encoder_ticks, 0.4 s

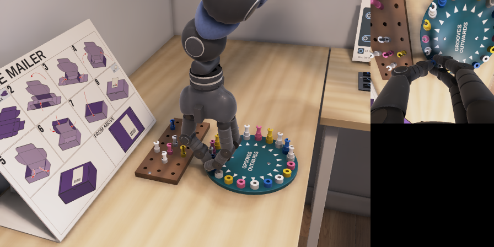R joints 132 23 -119 111 -70 32 -5, 685 -80 41, -1 -5 -100, -100 6 1, 0, tips 0 -7 175, 15 10 177, -15 3 176. Torso joints 312. Base. Camera 477 541 538, 33 -78 -53, -93 -36 -5
3552,2314,692,3306,1247,2414,1995,0,0,-7,175,15,10,177,-15,3,176,312,0,0,2048

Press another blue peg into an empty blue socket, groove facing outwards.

3560,2315,688,3308,1253,2421,1996,0,0,8,168,15,-5,172,-15,-5,172,312,0,0,2048
